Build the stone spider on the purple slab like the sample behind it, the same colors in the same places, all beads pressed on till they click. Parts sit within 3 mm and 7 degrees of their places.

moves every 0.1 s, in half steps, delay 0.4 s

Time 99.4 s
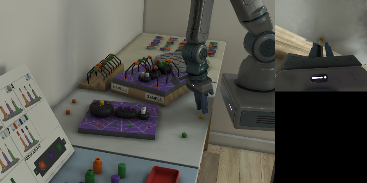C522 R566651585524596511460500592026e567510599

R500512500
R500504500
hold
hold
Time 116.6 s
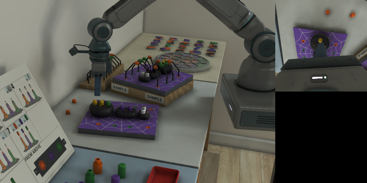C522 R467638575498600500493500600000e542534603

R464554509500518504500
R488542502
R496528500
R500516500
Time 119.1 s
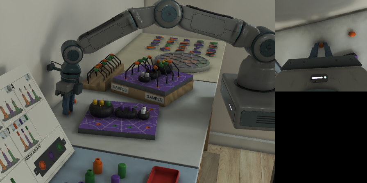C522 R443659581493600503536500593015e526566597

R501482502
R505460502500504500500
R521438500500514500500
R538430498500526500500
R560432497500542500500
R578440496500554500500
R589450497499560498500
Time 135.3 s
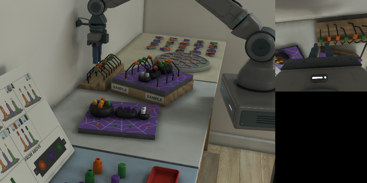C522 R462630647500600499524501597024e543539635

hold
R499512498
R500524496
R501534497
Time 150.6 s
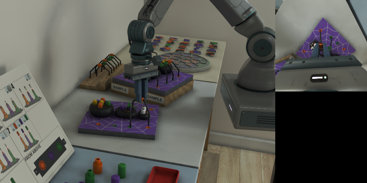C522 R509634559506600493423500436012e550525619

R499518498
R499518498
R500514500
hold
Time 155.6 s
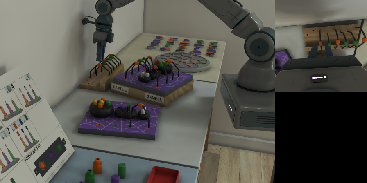C522 R464633664492600502524500597024e546538642

R499514498
R499506498
hold
hold
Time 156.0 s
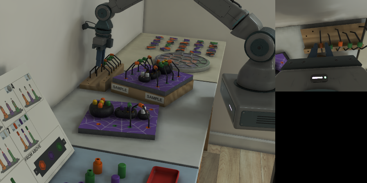C522 R464639664492600502525500597024e544541642

R501500502500500500476
hold
R500500500
hold
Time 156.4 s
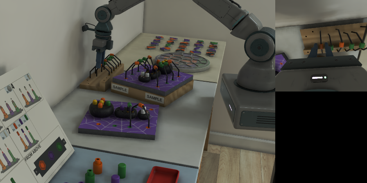C522 R463640664492600502525500597024e544542642

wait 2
R500492500
R500482500
R500468500
R500460496500498500500
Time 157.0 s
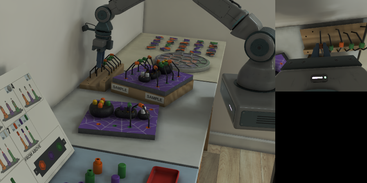C522 R463640664492600502526500597012e544542642

R503454473500492500500
R509456442500484500500e521462484
R516466405500472500500
R520476379500464500500
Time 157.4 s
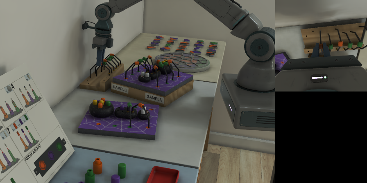C522 R463637664492600502525500597012e545540641

R522482362497458499500
R524482357497458499500
R524482357497458499500
R524482357500456500500
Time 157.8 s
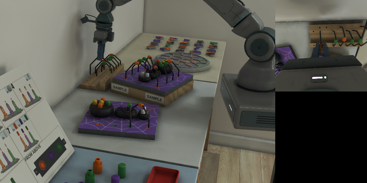C522 R465629654492600501515500599012e549533638

R524480357500456500500
R525482359499458498500
R525482359499458498500
R524482357497458499500
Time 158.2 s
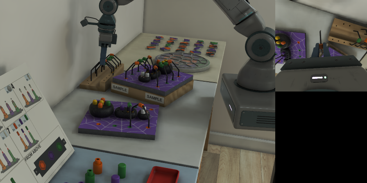C522 R470625626492600497486501599012e552525629

R524486357498456501500
R524494361497458499500
R522518374499462498500
R518540392499468498500e472528465
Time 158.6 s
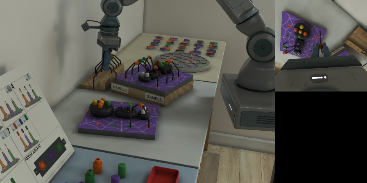C522 R475622598494600495458502591012e554521619

R512558430500478500500e469530476
R506558465e473528488
R502546492498498501500e483518493
R501530497e490512499
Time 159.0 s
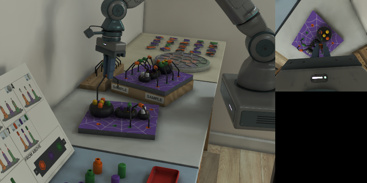C522 R480621570496600493434503575012e552522609

R500516500
R500508500
hold
hold
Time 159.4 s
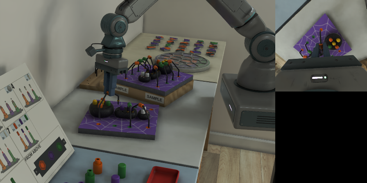C522 R482632560497600492427503568012e547527606

hold
R501504502
R501510502
R499512503
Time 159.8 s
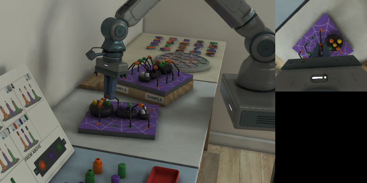C522 R482634560496600492427503568012e546528606

R498512501
R500512500
R500514500
R500516500
R500520500
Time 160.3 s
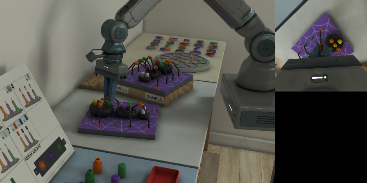C522 R481636561496600492427503568012e546529606

R500514500
hold
hold
R501502502500500500510
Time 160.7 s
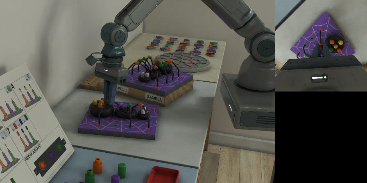C522 R482639561497600492427503568012e545530605

R501502502500500500507
hold
R500500500
hold
hold
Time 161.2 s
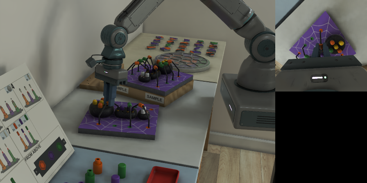C522 R482640561496600492427503568021e544531605

R500484500
R499468503
R497452520500506500500
R495452544502512499500
R490464581502522499500
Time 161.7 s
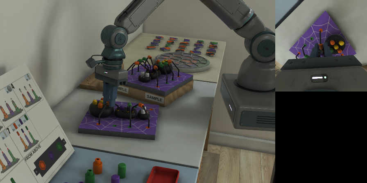C522 R482640561496600492427503568019e544531605

R487478610502530499505
R485490631504536498500
R486494633503536496500
R485496634503536496500
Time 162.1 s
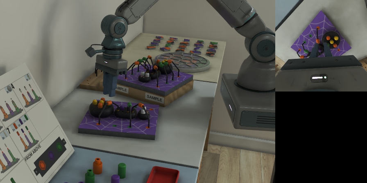C522 R481631566496600492430503572019e547527607

R485496634501536497500
R485494636502536499500
R485496636504538498500
R485494634503538496500e499514548
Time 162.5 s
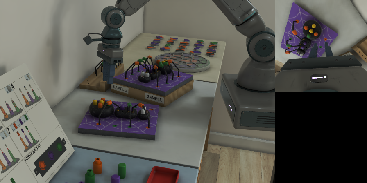C522 R478629591496600495449502586024e551524616

R485496634503536496500e496520550
R485496634501536497500
R486496633501536497500
R485496631501536497500
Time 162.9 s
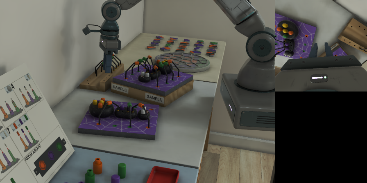C522 R475628618497600498473502596024e552524625

R485496631503536496500
R487498621501534497500
R489502604501530497500
R491512576502520499500
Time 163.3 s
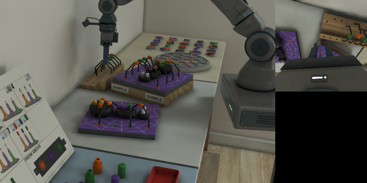C522 R471627645499600498498502600024e551529635

R495524546502512499500
R498526522
R500520509
R498510501
